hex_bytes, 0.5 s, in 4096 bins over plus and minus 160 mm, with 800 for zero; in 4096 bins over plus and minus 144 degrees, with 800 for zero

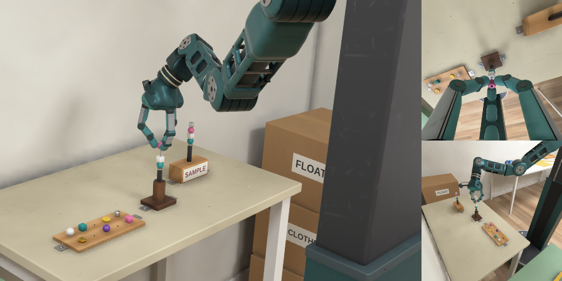R -84 578 1612, 0 100 0, 100 0 0, 12, tips 0 -14 152, 12 7 152, -13 8 152. Base. Camera 740, 2 33 94, 100 -7 0

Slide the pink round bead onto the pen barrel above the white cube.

80380189C800800800FFF800800800800800800800800800800800800
